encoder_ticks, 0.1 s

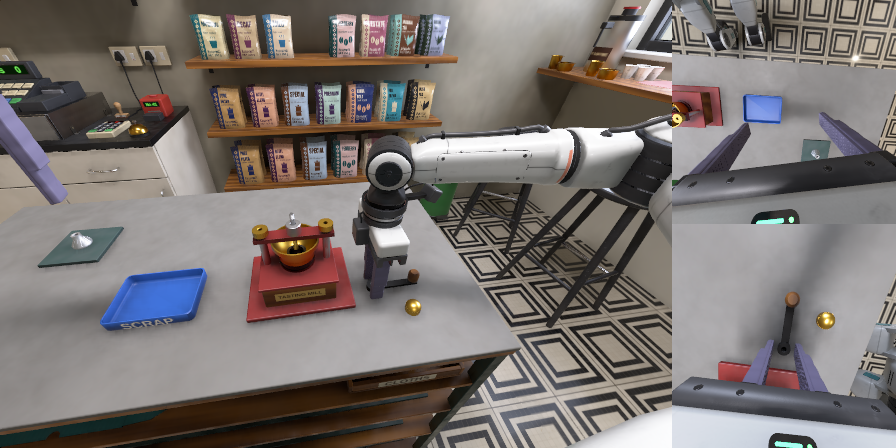R joints 100 49 -103 109 95 -83 -20, 437 -215 16, 0 0 -100, -98 19 0, 38. L joints 130 32 -115 64 -60 103 -152, 530 270 265, 0 0 -100, 0 100 0, 128. Torso joints 313. Base. Camera 151 -30 434, 73 -27 -63, -35 -94 0
3184,2600,878,3284,3124,1105,1820,38,3522,2412,745,2771,1367,3223,317,128,313,0,0,2048

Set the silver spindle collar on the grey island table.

3205,2600,897,3282,3148,1076,1818,38,3522,2413,745,2771,1367,3223,317,128,313,0,0,2048
